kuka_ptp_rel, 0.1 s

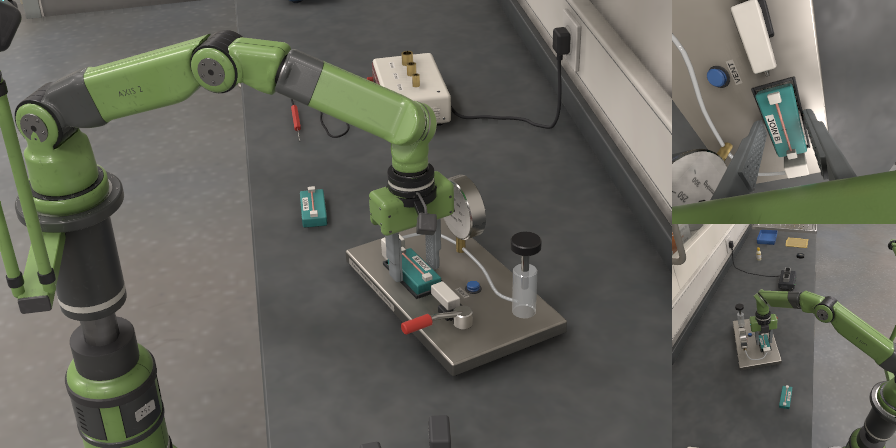R joints 27 64 45 -24 84 19, 510 -262 41, 0 0 -100, -94 -34 0, 49. Camera 328 -1527 941, 5 84 -54, 99 -10 -7

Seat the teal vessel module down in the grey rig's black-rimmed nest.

GRIP(56.1)
